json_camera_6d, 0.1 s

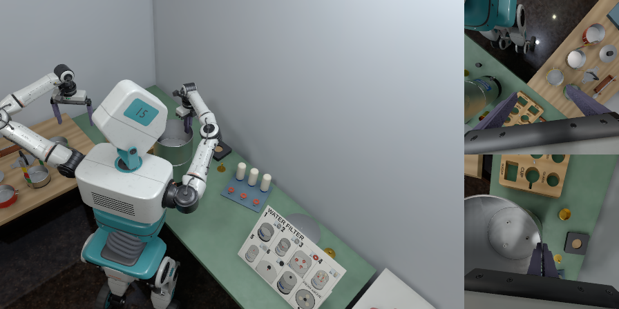R -230 -127 1922, -12 69 72, 68 -47 56, 3. L -708 -149 1677, -11 69 72, -99 -4 -12, 128. Base. Camera 1586, 11 -69 -72
{"right": {"position": [-0.230, -0.127, 1.922], "rotation": [-0.727, -0.550, 0.412, 0.677, -0.472, 0.565], "gripper": 0.003}, "left": {"position": [-0.708, -0.149, 1.677], "rotation": [0.050, 0.726, -0.686, -0.992, -0.043, -0.117], "gripper": 0.128}, "base": [0.000, 0.000, 0.000]}

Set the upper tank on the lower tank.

{"right": {"position": [-0.230, -0.128, 1.920], "rotation": [-0.725, -0.554, 0.409, 0.676, -0.460, 0.575], "gripper": 0.000}, "left": {"position": [-0.708, -0.149, 1.676], "rotation": [0.050, 0.726, -0.686, -0.992, -0.043, -0.117], "gripper": 0.128}, "base": [0.000, 0.000, 0.000]}
